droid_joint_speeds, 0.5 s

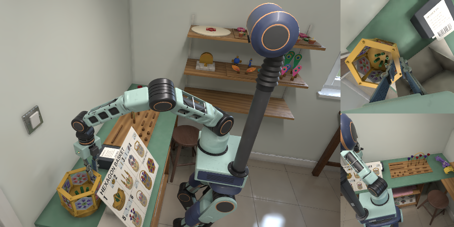R joints -44 51 -39 84 35 58 21, 569 193 158, 0 0 -100, -42 -91 0, 16. Torso joints 382. Base. Camera 144 843 970, 10 -83 -55, -99 -16 6

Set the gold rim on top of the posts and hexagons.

[0.00, 0.02, 0.01, 0.00, 0.00, -0.01, 0.00, 0.79, 0.000, 0.000, 0.000, 0.000]
